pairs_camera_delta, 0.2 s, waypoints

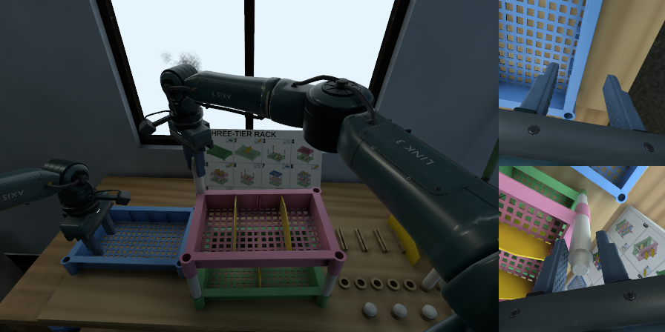R -132 5 593, 1 81 59, -68 -43 60, 32. L -360 186 595, 0 80 60, -3 60 -80, 50. Base. Head -22 37. Camera 664, 0 -80 -60

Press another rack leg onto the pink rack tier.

R: position x=+0 y=-10 z=-7 | L: position x=+0 y=+0 z=+0 | base forward=+0 left=+0 turn_left=+0.0
